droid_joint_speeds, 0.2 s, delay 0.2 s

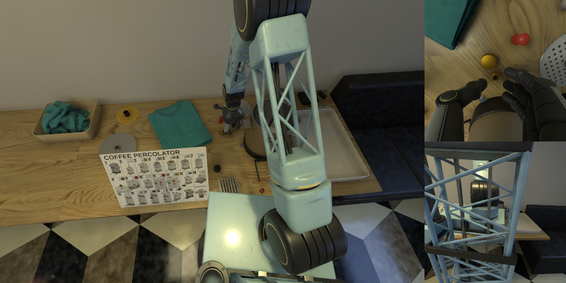R joints -22 45 -6 116 2 20 41, 610 153 60, 0 -6 -100, 90 -44 3, 33, tips 0 -29 176, 30 27 178, 0 27 178, -30 27 178. Torso joints 571. Base. Camera 7 210 925, 50 4 -86, 8 -100 0

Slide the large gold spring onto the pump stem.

[0.02, 0.18, 0.02, -0.04, 0.01, -0.14, -0.01, 0.80, 0.000, 0.006, 0.000, 0.000, -0.006, 0.000, 0.000, -0.011, 0.000, 0.000, -0.005, 0.000, 0.000, 0.000, 0.000, 0.00]
